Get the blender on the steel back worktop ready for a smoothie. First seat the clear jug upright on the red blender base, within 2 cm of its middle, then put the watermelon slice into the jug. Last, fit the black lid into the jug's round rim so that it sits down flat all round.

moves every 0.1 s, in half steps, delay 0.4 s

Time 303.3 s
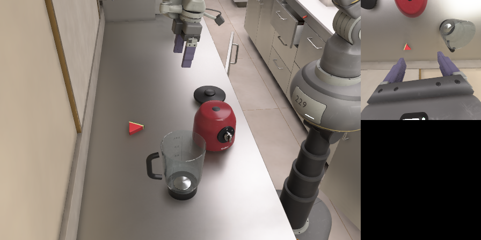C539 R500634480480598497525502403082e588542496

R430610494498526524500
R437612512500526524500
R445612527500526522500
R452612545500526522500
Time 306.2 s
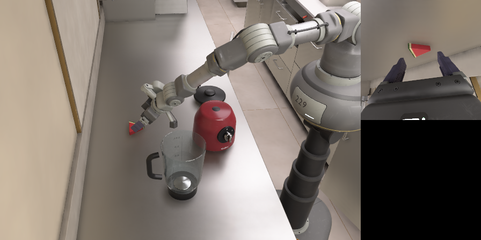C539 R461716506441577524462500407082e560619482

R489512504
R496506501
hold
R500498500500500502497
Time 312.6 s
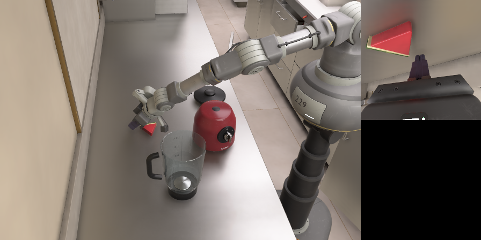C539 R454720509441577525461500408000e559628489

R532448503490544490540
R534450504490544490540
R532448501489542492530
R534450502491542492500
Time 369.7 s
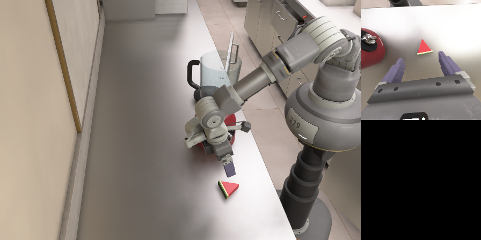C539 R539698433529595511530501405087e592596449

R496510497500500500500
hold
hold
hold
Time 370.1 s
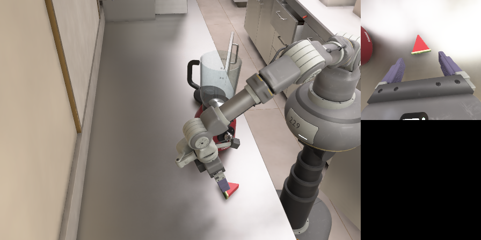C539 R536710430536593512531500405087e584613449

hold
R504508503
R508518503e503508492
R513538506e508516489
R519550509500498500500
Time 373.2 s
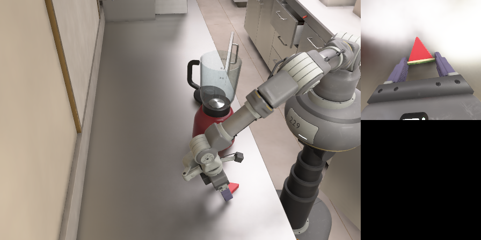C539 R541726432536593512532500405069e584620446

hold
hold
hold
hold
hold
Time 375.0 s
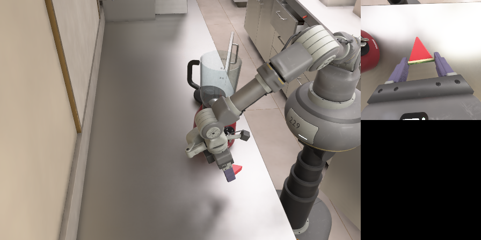C539 R543700437529595509530500405066e593596449

R511378544498504514500
R511378544498506514500
R511378544498506514500e565426558
R510380546497504516500e567432562
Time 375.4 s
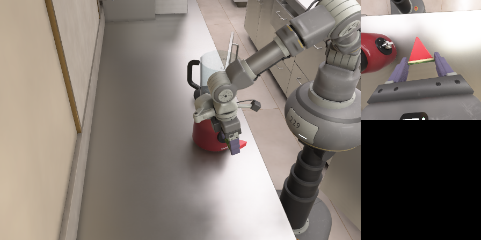C539 R545678445519598506527501404066e604576456

R508380548497504516500e564438568
R505382554497506516500e560442577
R504384560495506517500e557446585
R501390567495506519500
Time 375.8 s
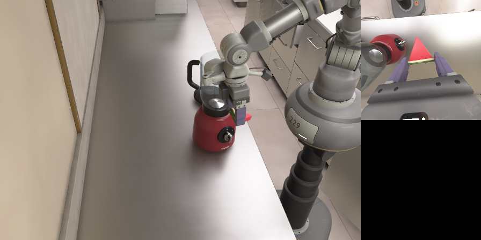C539 R546656453509600503523501403066e616561467

R495396576497506520500
R489410591497506520500
R481426602496506522500
R473450611496508522500
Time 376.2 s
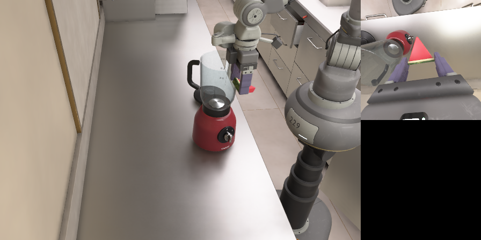C539 R547635463497600500520500402066e627551483

R469472612497508520500
R470494594497506516500
R474506573500504512500
R482508548501502508500
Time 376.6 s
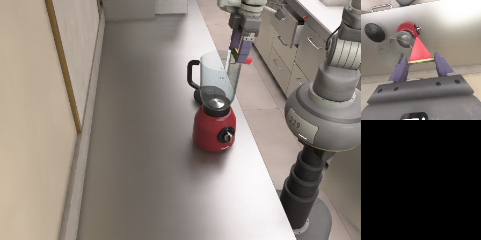C539 R545620482484599497516500401066e635545502

R489506529
R496504511
hold
hold
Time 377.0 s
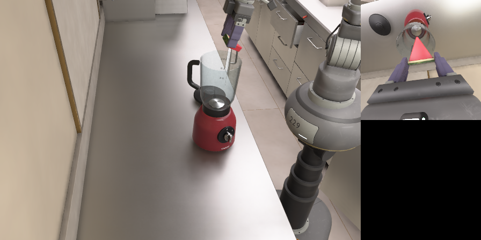C539 R540620496475597497513500401066e636545509

hold
R494508499
R488518500500500502500
R480538501
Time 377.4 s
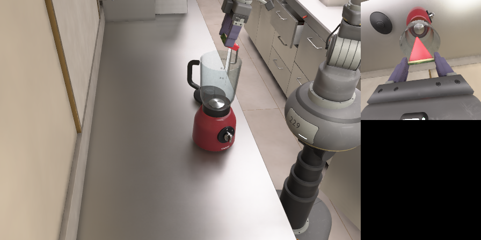C539 R539621498475597497512500401066e636545508

R476552500
R480562501
R488564498
R496564501e472512461
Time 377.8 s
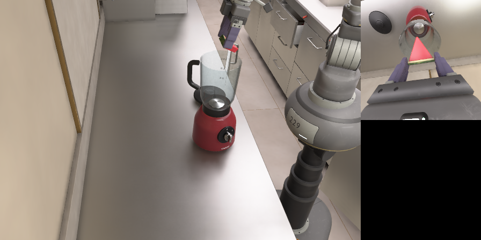C539 R537624498474597497513500401066e634545505

R500564500
R500562500
R500562500
R502562502
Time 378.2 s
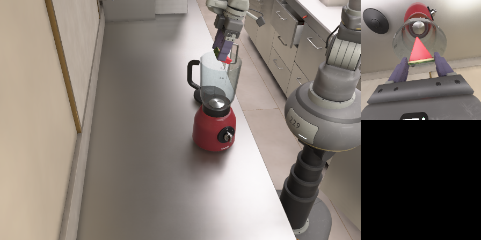C539 R534635498474597497512500401066e629547498

R502560502
R502550500
R500536500500500500508
R500518500
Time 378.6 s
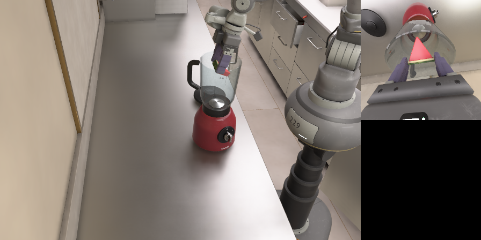C539 R534648498474597497513500401066e622550491

hold
hold
hold
hold
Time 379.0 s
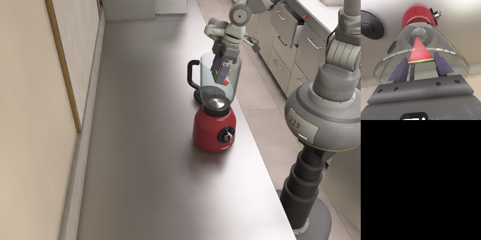C539 R534656498474597497512500401066e618552489

hold
hold
hold
R502486500
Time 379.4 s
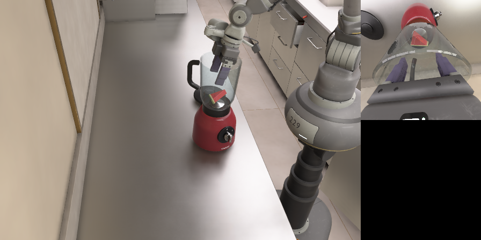C539 R534656498474597497513500401074e618552489

R504470499
R506440499
R508416501
R510400504
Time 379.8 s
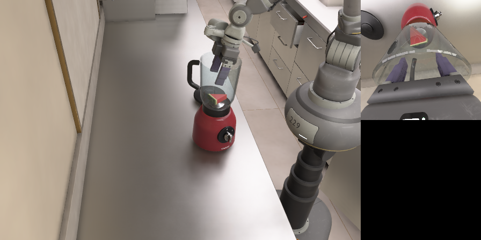C539 R534656498474597497513500401074e619551489

R511396506
R507412519
R502436539500500500497
R494466570
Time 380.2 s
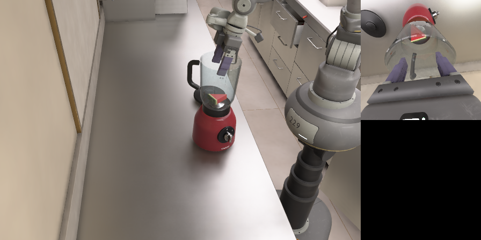C539 R535644498474596497513500401074e624549492

R490484598500502502500
R486496617
R485500625499502504500e467508490
R485508625501502504500
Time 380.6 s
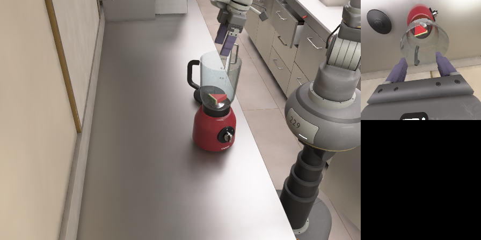C539 R536629504473596497513500401074e632546503

R487518624501502504500
R492538618501502504500
R497558611499502506500
R504582594501504506500
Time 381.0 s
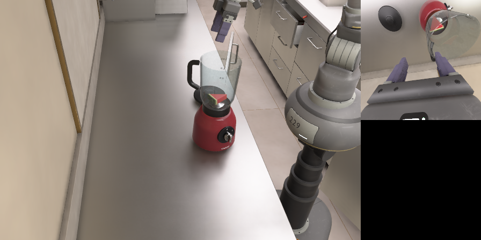C539 R534629527472596496512500401071e626547502

R511598577501504506500
R517610556501504506500
R520618540501502506500e441526523
R521622532501502506500e439528526
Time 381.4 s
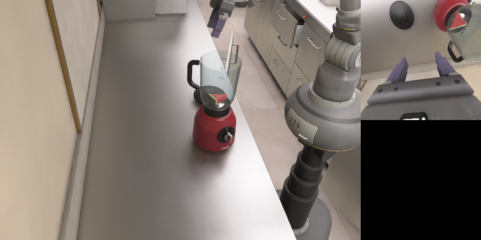C539 R533638547469595496510500401071e614550504

R522622528501502506500
R522622528499504504500
R522622528499504504500
R522622528499502504500e435552562
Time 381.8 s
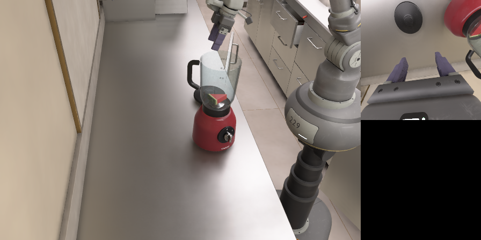C539 R536660556465594497509500400071e603555508

R522620528501502506500e435558562
R520610526501502506500
R517596521
R514570515499502504500
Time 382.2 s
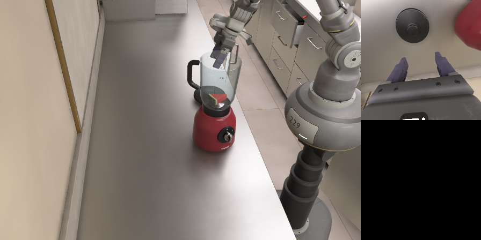C539 R539683562463593497507500400071e591563519

R509546510
R505522505
R502510502
hold
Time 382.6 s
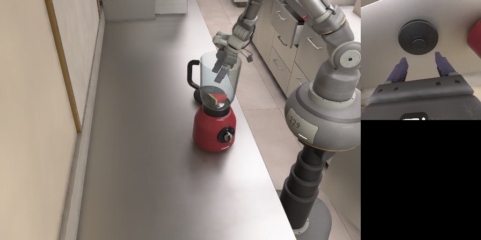C539 R542700566460592498506500400071e582572526

hold
hold
R496508499
R488520498
